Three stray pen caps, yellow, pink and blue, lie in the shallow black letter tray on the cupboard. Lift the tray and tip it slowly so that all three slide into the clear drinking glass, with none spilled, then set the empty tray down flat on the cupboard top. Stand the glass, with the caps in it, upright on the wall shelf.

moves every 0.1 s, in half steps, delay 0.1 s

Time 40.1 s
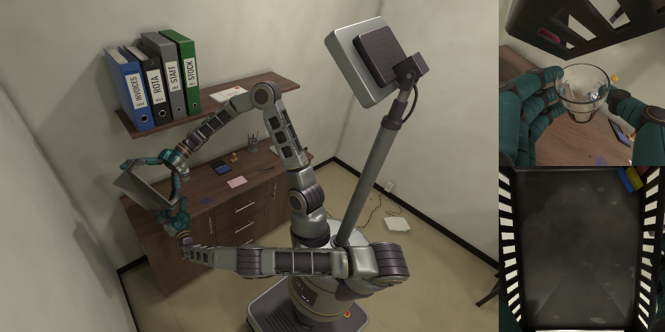C540 R381725462439542432569570481202t500353710i537633723m500635722r463644717e520618500 L387780495451490587567432530063t500547731i537456734m500455734r463459733e505722370

R514488519489496507500 L478472484
R514490523489498507500 L483472485
R512492519489498507500i500484507r500495503 L493476491
R513490515488498505500 L499480490498500502500
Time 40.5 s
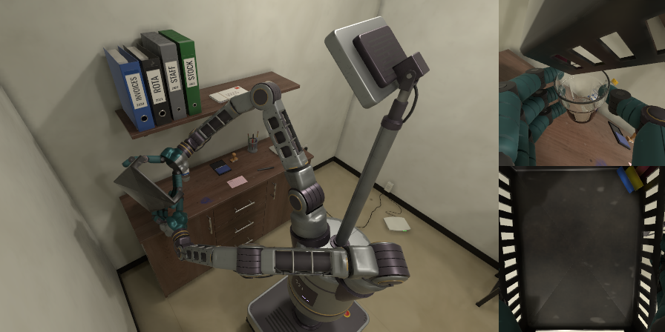C540 R382724466439536429567571478202t500353710i537633723m500635722r463644717e519621503 L384777493452490587567432530063t500547731i537456734m500455734r463459733e505721370

R514492517490500505500 L499482492496500504500r500510498
R514490517491500507500 L501488494494500505500
R512490517491500507500 L504492498492500505500
R512492517488500505500 L504496498490500505500
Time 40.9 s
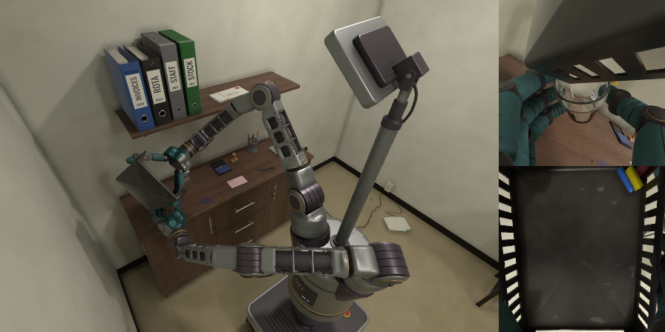C540 R385723470438528427564572472202t500353710i537633723m500635722r463644717e519623507 L383775491452492587569435532063t500547731i537456734m500455734r463459733e505718369

R512494517488498505500 L504496500490500505500
R514494517490498505500 L502498498490500505500
R514494517491500507500 L502498498490500505500
R513494515491500507500 L504498498490500505500
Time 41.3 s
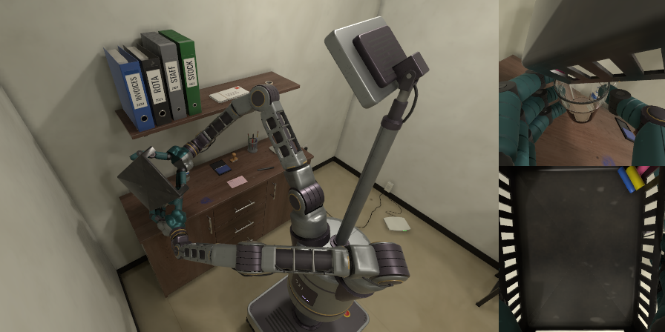C540 R386722473437520425562572468202t500353710i537633723m500635722r463644717e519627511 L383776491452496588571440537063t500547731i537456734m500455734r463459733e505714370

R513496515490500505500 L504496498490500505500
R512492517488500505500 L502496498490500505500
R512494517488500505500 L502496498490500505500
R512496517491498507500 L504498498490500505500
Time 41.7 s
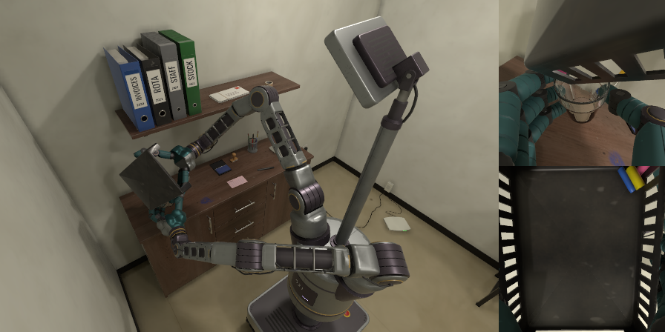C540 R388722477436513424559571462202t500353710i537633723m500635722r463644717e518630515 L383776491452501588573446541063t500547731i537456734m500455734r463459733e505711370

R514496517491498507500 L504498500490500505500
R514496517491500507500 L504498498490500505500
R514496517488500505500 L504496498490500505500
R512496517490500505500 L504496498490500505500
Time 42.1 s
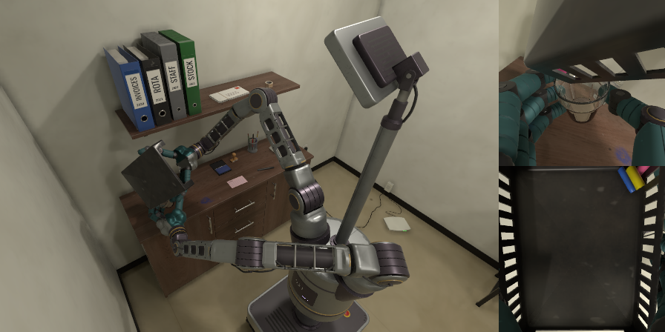C540 R390722480436505423557571458202t500353710i537633723m500635722r463644717e518635519 L383777490452505587575451545063t500547731i537456734m500455734r463459733e505708370

R512498517490500505500 L502496498492500503500
R512498517491500507500e497538534 L502498498490502503500
R511498515489500507500 L502498496490502505500
R512498517489500507500 L504496498490500505500
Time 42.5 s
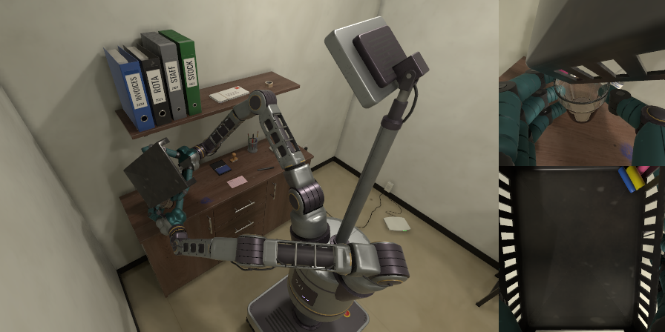C540 R392723484436499423555570454202t500353710i537633723m500635722r463644717e518640524 L382778490452509587577456547063t500547731i537456734m500455734r463459733e505705371

R513498515489500507500r500496502 L504498498490500505500
R514500519489500507500 L502496498489500507500
R516502523487498507500 L502498496487500507500
R516504525487498507500 L504498498487500507500
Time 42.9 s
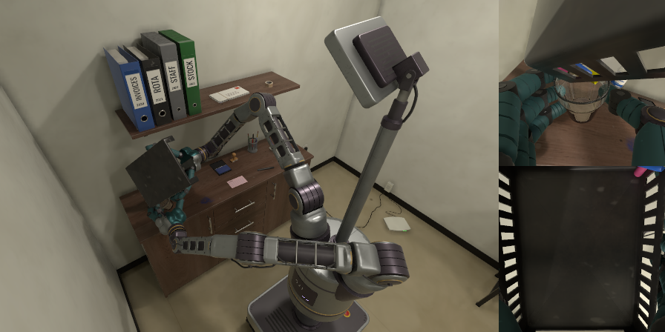C540 R394723487436490424552568448202t500353710i537633723m500635722r463644717e517646530 L382779490451513586578463550063t500547731i537456734m500455734r463459733e506702371

R516504525485500507500 L504498496487500507500
R516502523485500509500 L502498496487500507500
R514504519487500507500 L501496494488500505500
R509500509492500505500 L504496498492500503500
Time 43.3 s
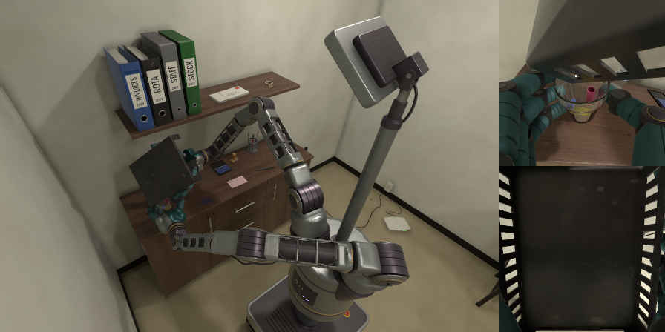C540 R396725493438479425549565441202t500353710i537633723m500635722r463644717e517655536 L382780489450520584580473553063t500547731i537456734m500455734r463459733e506698372

R506496501
L504494500
hold
hold
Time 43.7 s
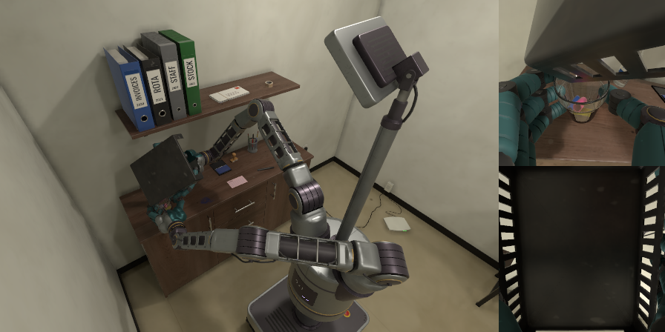C540 R397725493438477425548564440202t500353710i537633723m500635722r463644717e517656536 L382780489450521584580474554063t500547731i537456734m500455734r463459733e506697372

hold
R502494500
R502494500
hold
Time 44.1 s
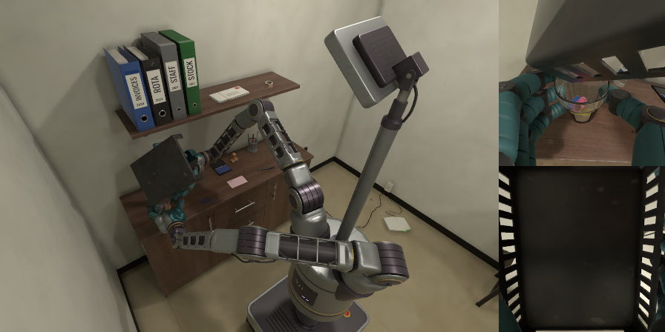C540 R396725494438477425548564440202t500353710i537633723m500635722r463644717e517656536 L382780489450521584580474554063t500547731i537456734m500455734r463459733e506697372

Ri500483507m500481508r500497502 L504494500
R504494500
hold
L504500500
L506508501
R501492492504500498500 L506520503498500502500
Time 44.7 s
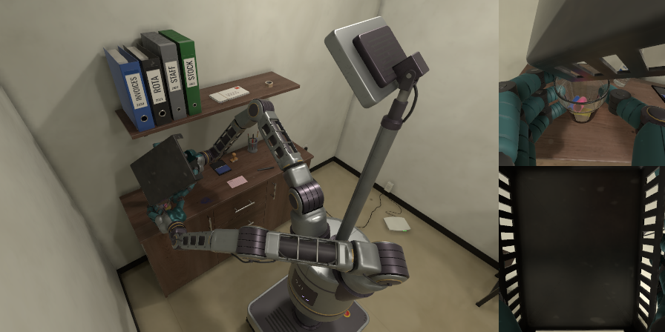C540 R397725494438477425548564440202t500353710i537633723m500634722r463644717e517656536 L382781489450521584580474554063t500547731i537456734m500455734r463459733e506698373

R494488480510500495500 L506528503
R487482463519500492500 L520534494502502502500
R480478452527500488500 L534536479508502501500
R477476440531500485500 L547532470510502503500
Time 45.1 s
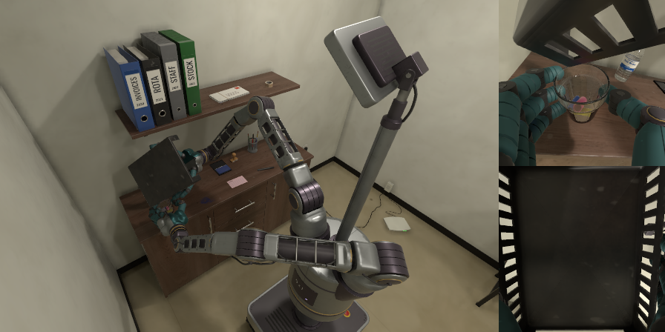C540 R392724486437493423553568450202t500353710i537633723m500634722r463644717e517646529 L386790487451518585581474553063t500547731i537456734m500455734r463459733e505703371

R474478436535500483500 L556526473510504503500
R472484436537502483500 L561518486506504503500
R472490438536502481500 L564508498502504504500
R472496438534502481500 L565500506500504504500
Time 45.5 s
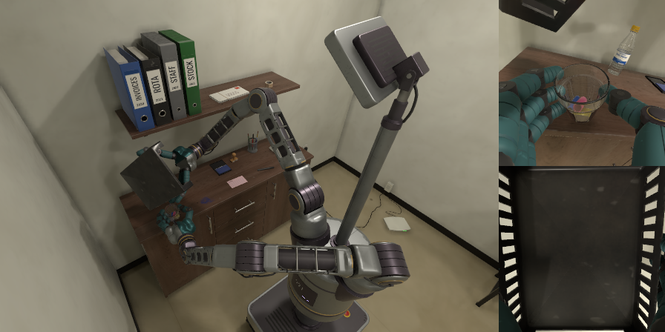C540 R387723474437517424561571465202t500353710i537633723m500634722r463644717e517629513 L396794484451514586582474551063t500547731i537456734m500455734r463459733e505705362

R472500438535504483500 L565496512500504504500
R477512446534506481500 L566496518498504504500
R482524457534506479500 L567496526496504504500
R490540479532508477500 L565496532496504504500
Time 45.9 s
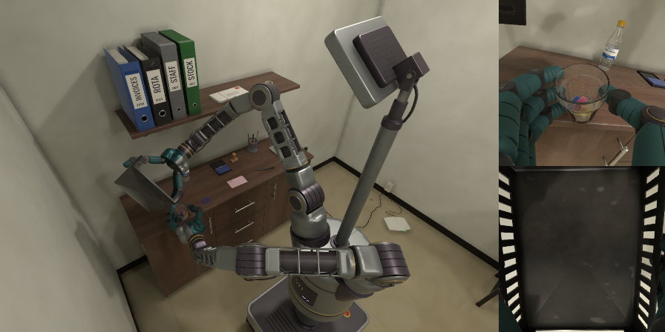C540 R381728463440543432571568481202t500353710i537633723m500634722r463644717e518620500 L409794488451513586583478550063t500547731i537456734m500455734r463459733e506701359

R495554494530510475500 L564496536496504504500
R498562502528508473500 L560496541494504505500
R496562504528506471500 L556496545494504503500
R495562507528504471500 L550496548492506503500
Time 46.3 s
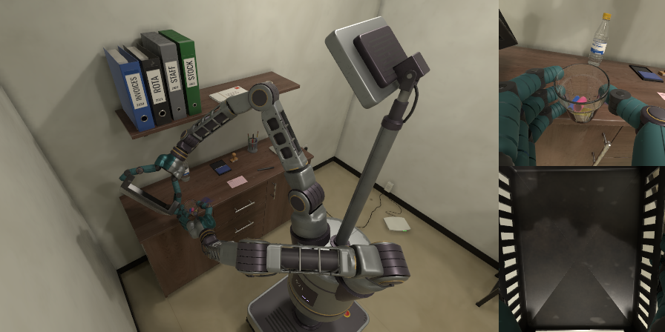C540 R380742464449566445582556490202t500353710i537633723m500634722r463644717e515618495 L421794496452515586585482550063t500547731i537456734m500455734r463459733e506697361

R495562509528504471500 L547496552492506503500
R493564513528502471500e443530487 L541492555492504503500
R491564517528502473500 L537494557490504503500
R490566525530502475500 L531492559490504503500e507480556
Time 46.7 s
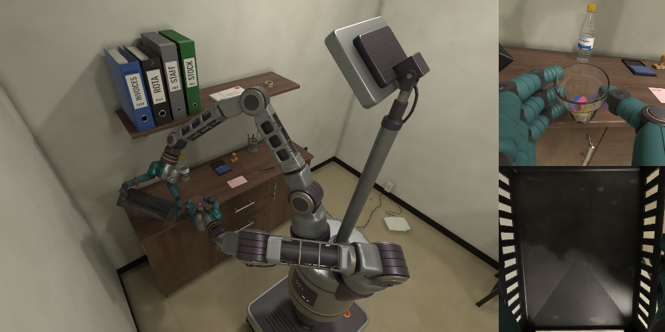C540 R378757467465584459592538498202t500353710i537633723m500634722r463644717e504623492 L429795507454520586586487549063t500547731i537456734m500455734r463459733e507693369

R489566529532498479500 L528494562490506501500e507484560
R487564537537496485500 L523494560490504501500
R486562545539494486500 L519494559490504503500
R487558551537490491500 L518494561490504503500
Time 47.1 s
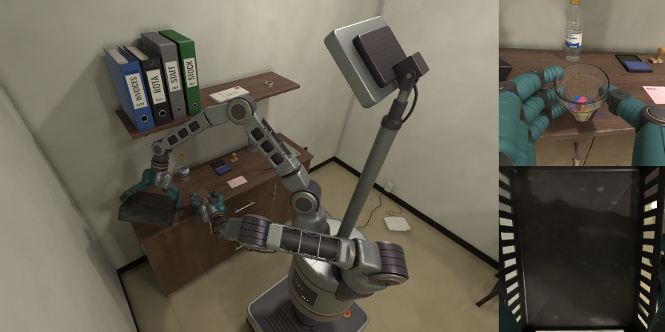C540 R375773477480596482597522511202t500353710i537633723m500634722r463644717e491631485 L434795522457525586588492546063t500547731i537456734m500455734r463459733e509689381

R485556558537486493500 L514496563488504503500
R486554566538484495500 L512496567488504503500
R486550568536482495500 L508494570488504503500
R487548574534478497500e454546482 L508494568488504501500e518502569
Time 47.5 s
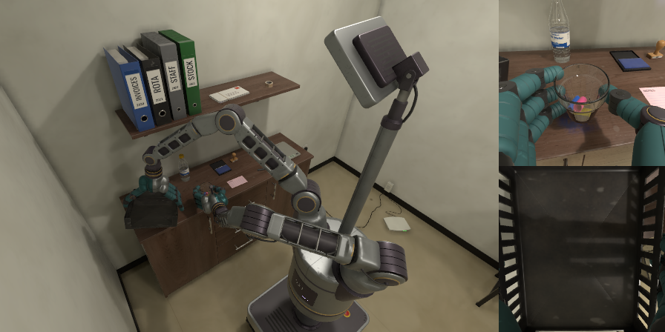C540 R371785491486599503595512528202t500353710i537633723m500634722r463644717e480639479 L436795536460532586590497543063t500547731i537456734m500455734r463459733e511688392

R485546580532476501500i500483508r500498502e461546491 L508492566490504501500e516500567
R486542586530474501500 L505502552492502503500e513516551
R484538588528472503500 L499514532e503534534
R485536582526474504500 L497522512e500536518
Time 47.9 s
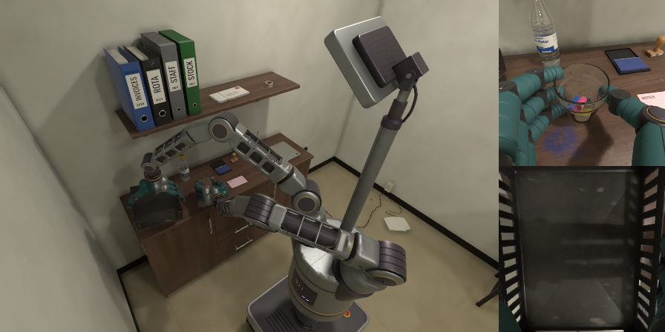C540 R367793507484597518588506546202t500353710i537633723m500634722r463645716e474646478 L436797546461536585591500542063t500547731i537456734m500455734r463459733e514690402

R487536575522476504500 L498514502e499528510
R491534559518484502500 L502508500e499522506
R496536541512492501500 L504502500e498518504
R500536522506496501500 L504500500e498516504
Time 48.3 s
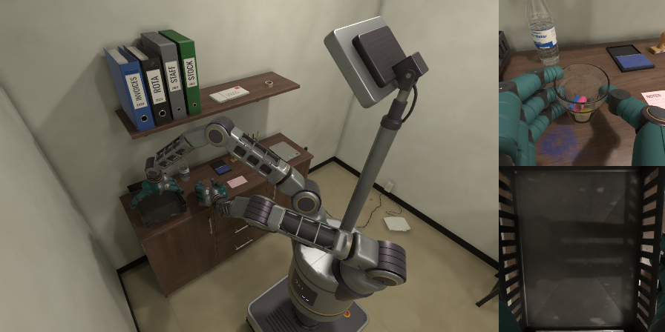C540 R363803520481594527581500559202t500353710i537633723m500634722r463645716e470652479 L436801546460535585591500542063t500547731i537456734m500455734r463459733e513693403

R503530512 Le500510502
R505516506
hold
hold
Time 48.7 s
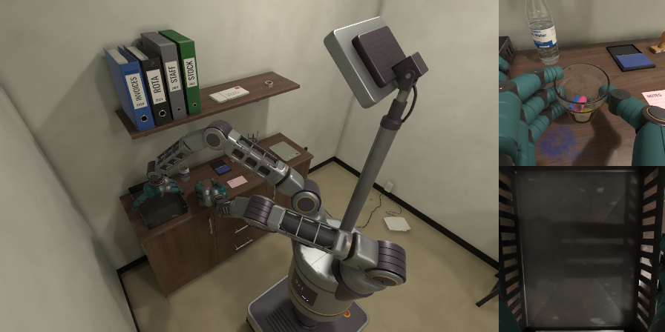C540 R363807521480594527581500559202t500353710i537633723m500634722r463645716e469655479 L436801546460535585591500542063t500547731i537456734m500455734r463459733e514693404

hold
R504494502
R504498502
R504502500
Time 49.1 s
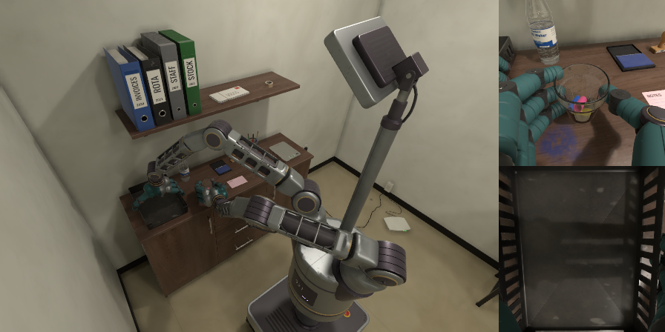C540 R363807521480594527581500559202t500353710i537633723m500634722r463645716e469656479 L435801546460535585591500542063t500547731i537456734m500455734r463459733e514693404

R502504498
R502504500
R504492500
hold
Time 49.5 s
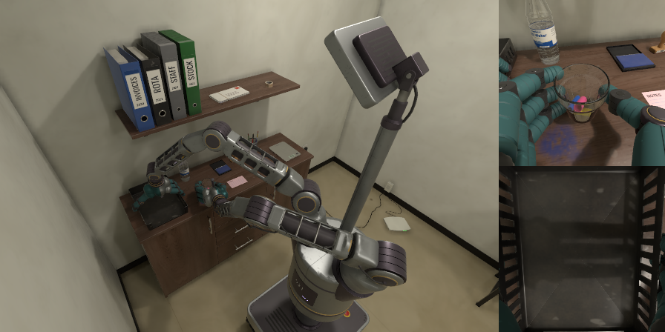C540 R363808521481594528581499559202t500352710i537633724m500634722r463645716e468657479 L435801546460535585591500542063t500547731i537456734m500455734r463459733e514693404

hold
hold
hold
hold
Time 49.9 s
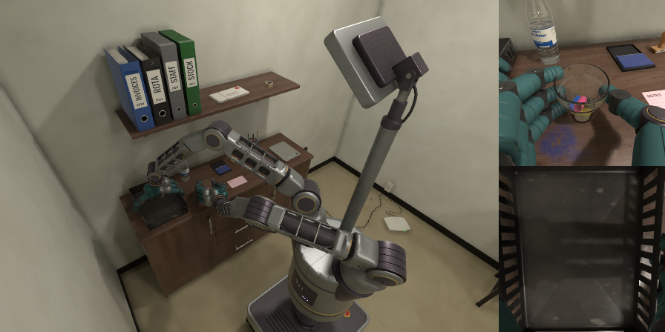C540 R363808521480594527581500559202t500352710i537633724m500634722r463645716e468656479 L435801546460535585591500542063t500547731i537456734m500455734r463459733e514693404

L504496498
L504500498
L504506500
L504508500
L504506500
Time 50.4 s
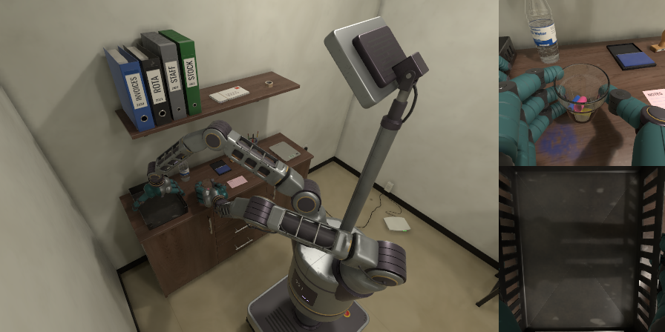C540 R363808521480594527581500559202t500352710i537633724m500634722r463645716e468656479 L435803546460535585591500542063t500547731i537456734m500455734r463459733e513695404

L504506498
L504508500
L504494500
hold
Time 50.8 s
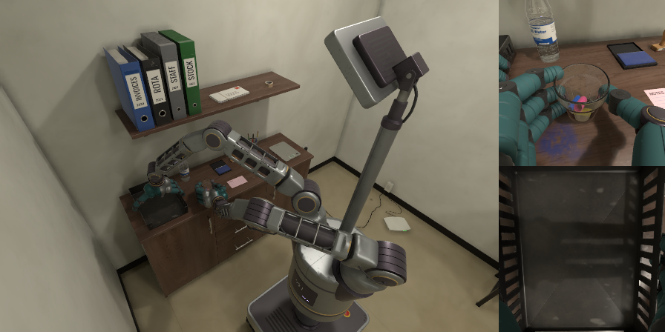C540 R363808521480594527581500559202t500352710i537633724m500634722r463645716e468656479 L435803546460535585591500542063t500547731i537456734m500455734r463459733e513695403

hold
hold
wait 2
R504496500t500512507i500491504m500490505r500498501 L504496500t500486497i500509498m500510498r500506499
R504498500500500500500t500501501i500499501m500499501r500500501 Lt500499500i500501500m500501500r500501500
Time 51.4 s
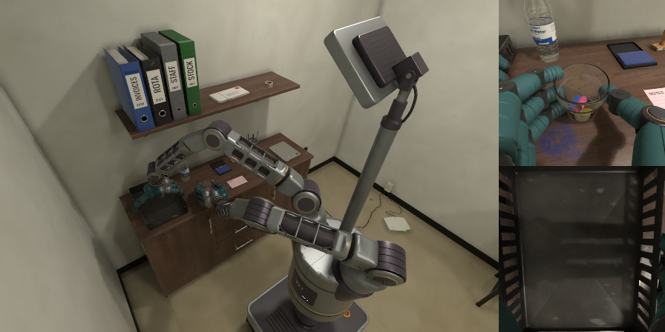C540 R363808521480594527581500559202t500352709i537633723m500634722r463645716e468656479 L435803546460535585591500542064t500547731i537456734m500455734r463459733e513695404

Rt500501500i500501499m500501499r500501499 L506496497t500501500i500499500m500499500r500499500
R502494500t500501501i500502499m500501499r500501500 L506494495t500501500i500498500m500498500r500498500
Ri500502498m500501498 L509492487t500501500i500498500m500498500r500498500
R504490500m500501499 L514486479t500502500i500498500m500498500r500497500
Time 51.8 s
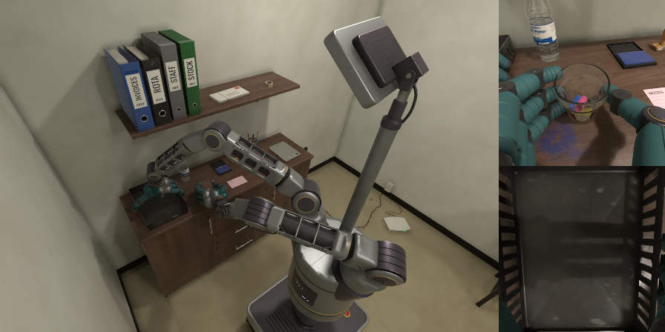C540 R363808521481594528581499559202t500351708i537636722m500637720r463648715e468657479 L436803545460535585591500542069t500550732i537453734m500453734r463457733e513694403

R504488498i500501498m500501499 L521480464t500508500i500492500m500492500r500490500
R504484498t500502501 L526474451t500516500i500487501m500485501r500484501
R504478500t500502501 L531472439t500520500i500481500m500481500r500480501e499456462
R504470498t500502501 L532470431t500516500i500479500m500484500r500482501
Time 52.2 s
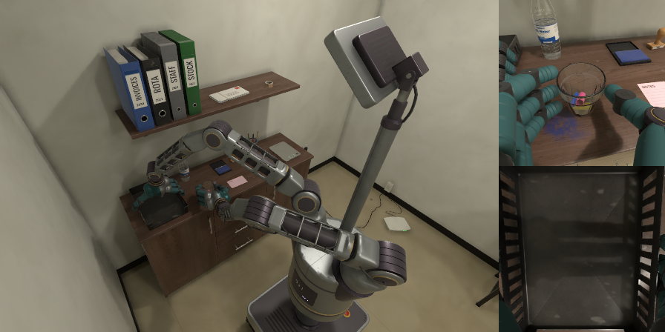C540 R363806521481594528581499559202t500352709i537637720m500638719r463647716e469655479 L440799535460535584590500543096t500563732i537440735m500439735r463442734e513685397

R509454491 L530476431i500488500m500491500
R516440480i500501500m500501500 L524490430498502500500i500496500
R520426476t500499499i500508496m500509496r500501499 L520496430e496482458
R524422478500498500500t500500502i500500501m500500501r500498500 L518502432498502502500i500502500e494490460
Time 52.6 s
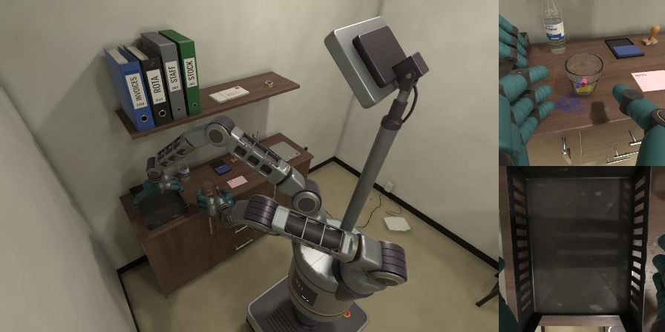C540 R366795518480594528581500559202t500353710i537639719m500640718r463647716e474647477 L445796521459536584590501543113t500572732i537429734m500430735r463431735e513676388

R548432500504490502500t500506507i500492506m500492506r500491503 L516506434e492498459
R574446521506478503500t500510510m500489508r500488507 L514514434500500500500
R593456534509474505500t500513511i500488508m500490507r500488508 L513520439
R596454538509474507500t500513510i500488508m500488508r500488509 L511528441
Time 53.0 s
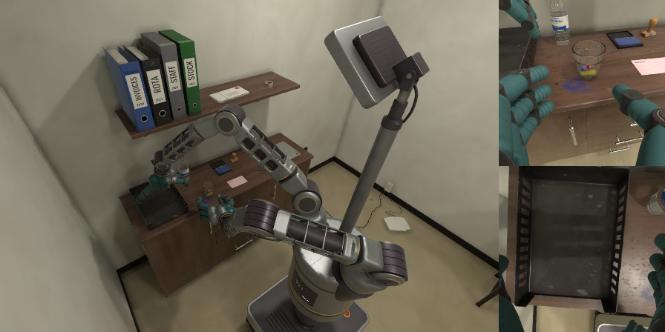C540 R378783521473592529572500569202t500360718i537631725m500632725r463636722e487631478 L448799507459536584590502544113t500572732i537430735m500430735r463431735e512675379

R591458532507474505500t500513509i500489507m500487508r500488509e579444525 L509534441502502498500
R589464534507476505500t500512508i500490506m500488507r500489508e575452527 L507540443
R592470536507476505500t500511507i500490504m500489505r500488507 L505544445502502498500
R591474534507476505500t500510506i500490503m500490503r500487505 L506540451e487540471
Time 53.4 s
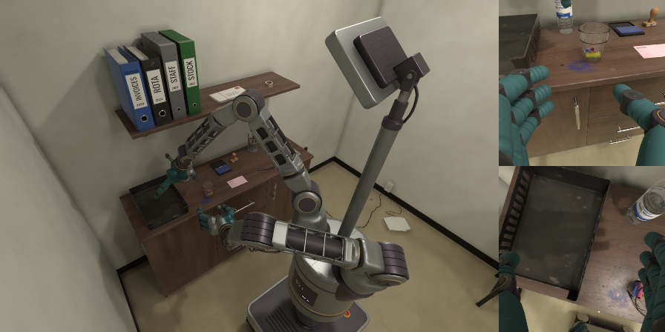C540 R399776528460588527555500583202t500375729i537616734m500616734r463620733e505618482 L449809494460535585590501543114t500572732i537430735m500430735r463431735e509681370

R593480534507476505500t500510504i500490501m500490501r500487503 L505526467e493526485
R591488532507478507500t500510502i500488500m500488500r500490501 Le498510496
R585496529505480508500t500508501i500489500m500489500r500489500 L502496502
R576504517503482506500t500506500i500489500m500488500r500489500
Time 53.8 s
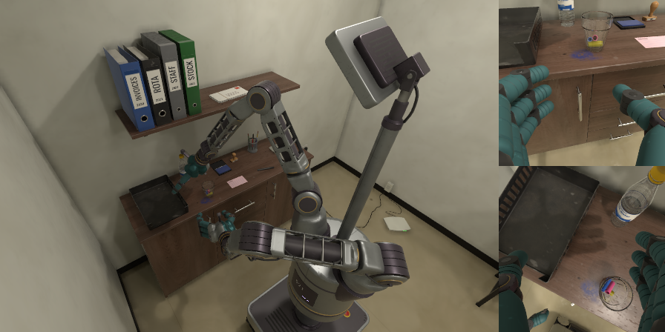C540 R416773535450584522540500592186t500387732i537601735m500601735r463604735e518611482 L449812491460535585591500542114t500572732i537430735m500430735r463431735e508685368

R574506521503484506500t500507500i500488500m500488500r500489500
R580512521503484508500t500510500i500488500m500488500r500489500 L502496500
R585514527503482510500t500511500i500489500m500488500r500489500
R585518527503480510500t500510499i500489500m500488500r500489500
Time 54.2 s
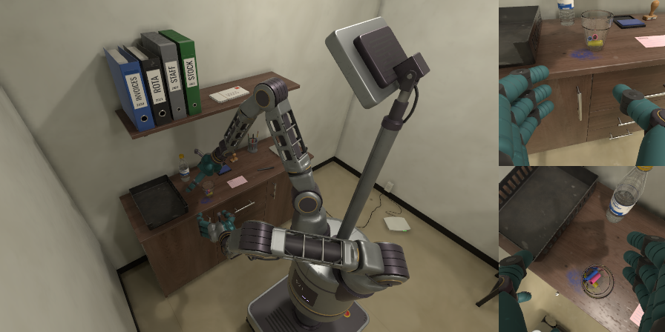C540 R429775539442580517529500596164t500396733i537588735m500588735r463592735e523610484 L449812492460535585591501542114t500572732i537430735m500430735r463431735e509684368

R581520525501480510500t500510499i500495500m500495500r500489500
R578522521501482508500t500510499i500495500m500496500r500496500
R578524521501484508500t500511500r500495500
R576524521501484510500t500512500
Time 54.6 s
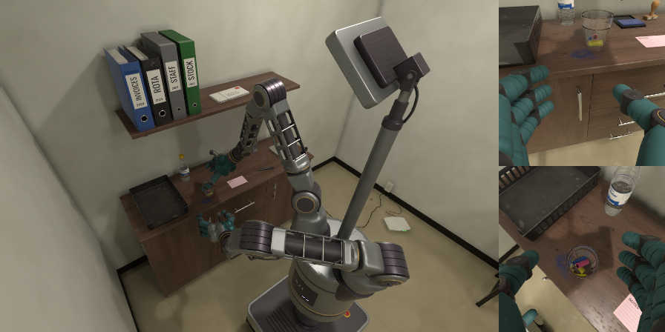C540 R447780543433574509513500599143t500410732i537581735m500581735r463582735e520613489 L449812491460536585591501542114t500572732i537430735m500430735r463431735e509684368

R568526518501484510500t500504501i500497500m500497500
R554524515501488508500t500501500i500499500m500499500r500499500 L502496500
R537518511500492504500t500504500r500499500
R521508506t500508500i500497500m500496500r500496500
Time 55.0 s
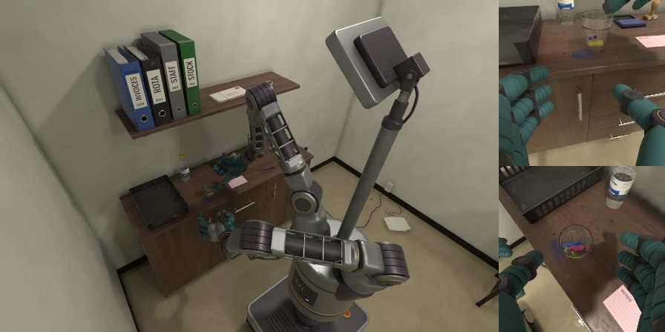C540 R457785546429570503504500600137t500415732i537579735m500579735r463580735e512621497 L449812492460536585591501542114t500572732i537430735m500430735r463431735e509684368

Rt500502500i500501500m500501500r500499500
Rt500501500i500501500m500501500
hold
hold
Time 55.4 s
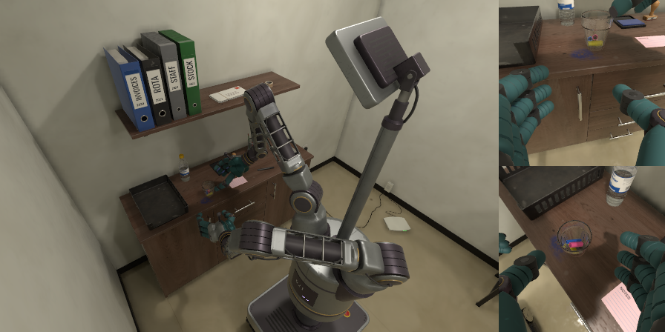C540 R457785546429571503505500600134t500417732i537579735m500579735r463579735e512622497 L449812492460535585591501542114t500572732i537430735m500430735r463431735e509684368

hold
R500496500 L500498500
hold
hold
hold
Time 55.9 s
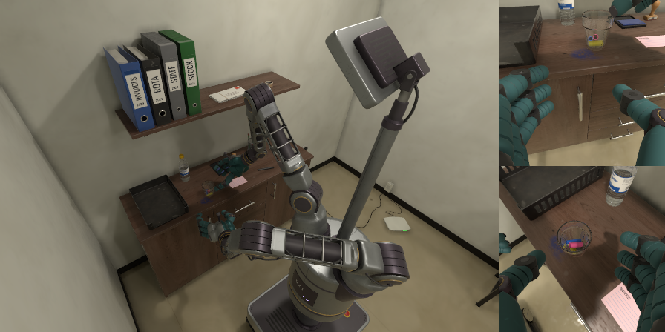C540 R457785546429571503505500600134t500417732i537579735m500579735r463579735e512622497 L449812492460535585591501542114t500572732i537430735m500430735r463431735e508685368

R491508493t500502500i500498500m500498500r500499500
R481522488t500507500i500495500m500495500r500495500
R468536483t500510500
R462540483t500504500i500495500m500495500r500495500e442544505
R461540485i500495500m500495500r500495500
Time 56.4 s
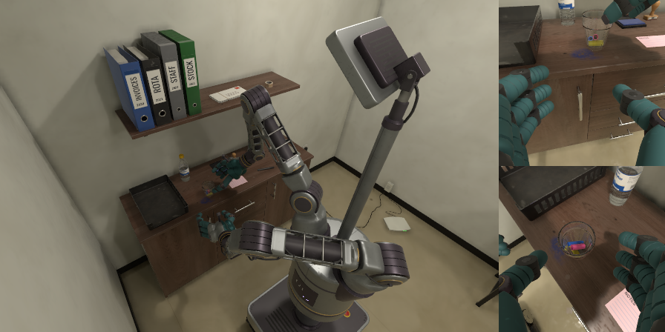C540 R450792543429571503504500600122t500424732i537575735m500575734r463575735e504627498 L449812492460536585591501543114t500572732i537430735m500430735r463431735e508684368

R461538493t500499500i500495500m500495500r500495500
R464536499t500501500
R466532499t500503500
R472524499t500504500
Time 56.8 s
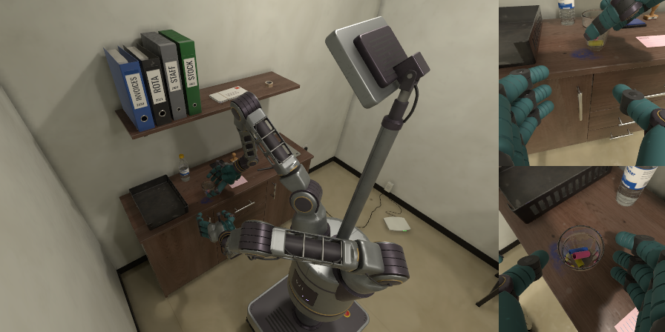C540 R443800543430571503504500600119t500424732i537570735m500570734r463570735e495635499 L449812492460536584591501543114t500572732i537430735m500430735r463431735e508684368

R482516500t500499500
R492506501t500503500i500497500m500497500r500497500
Rt500501500i500499500m500499500r500499500
Rt500503500i500499500m500499500r500499500
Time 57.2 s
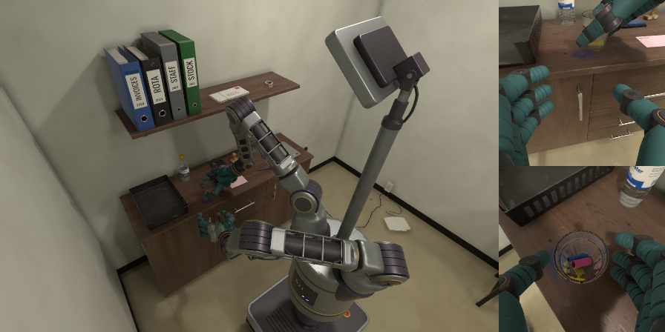C540 R439804543430571503504500600115t500426732i537569735m500569735r463569735e492638499 L449812492460536585591501542114t500572732i537430735m500430735r463431735e508684368

Rt500508499i500496500m500496500r500496500
Rt500504500i500495500m500495500r500495500
R502496500t500508500i500490500m500490500r500490500
Rt500511500i500488500m500488500r500488500
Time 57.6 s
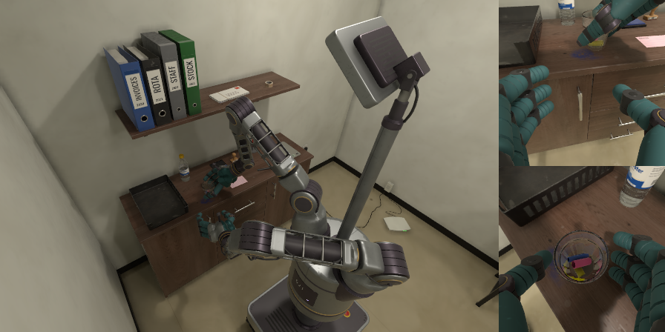C540 R439804543429571503505500600103t500432732i537564735m500564735r463563735e492638499 L449812492460535585591501542114t500572732i537430735m500430735r463431735e508684368

Rt500512500i500488500m500488500r500488500
Rt500512500i500488500m500488500r500488500
Rt500512500i500488500m500488500r500488500
Rt500512500i500488500m500488500r500488500
